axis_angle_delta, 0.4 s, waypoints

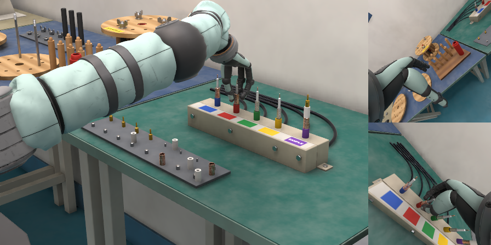R 727 -72 91, 0 0 -100, 100 -1 0, 11, tips 13 28 104, 20 51 105, 5 52 105. L 373 466 290, 0 0 -100, -100 0 0, 81, tips 13 10 103, 18 -89 104, 3 -90 105. Base. Camera -185 -946 544, 61 70 -38, 75 -66 -2

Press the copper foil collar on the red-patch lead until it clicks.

right position: -0.1 0.0 1.4; gripper: 1.2; thumb: 0.0 -0.1 0.0; middle: 0.1 0.1 0.0
left position: 0.0 0.0 0.0
base: 0.0 0.0 0.0
